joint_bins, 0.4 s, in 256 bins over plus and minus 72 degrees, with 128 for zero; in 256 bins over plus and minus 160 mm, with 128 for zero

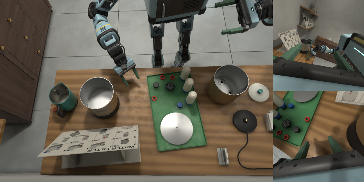R joints -9 37 5 122 -134 63 -12, 375 -334 68, 56 29 -78, 44 -90 -1, 64. L joints 54 33 -24 119 -67 62 -22, 368 55 471, -7 -99 -9, -99 6 12, 110. Torso joints 512. Base. Camera 869 -331 1148, -37 1 -93, 18 98 -6

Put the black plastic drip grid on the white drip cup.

160 124 96 115 141 138 104 149 128 128 128 128 128 128 128 255 128 128 128 128
